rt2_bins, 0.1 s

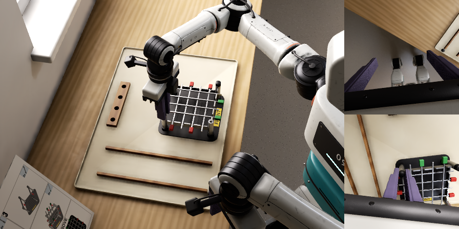R 379 -457 90, 1 0 -100, -80 -60 0, 15. L 441 24 263, 0 0 -100, 0 -100 0, 128. Camera 704 362 1260, -24 -55 -80, -90 44 -4

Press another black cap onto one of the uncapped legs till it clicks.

0 128 128 128 128 128 128 199 128 128 128 128 128 128 0
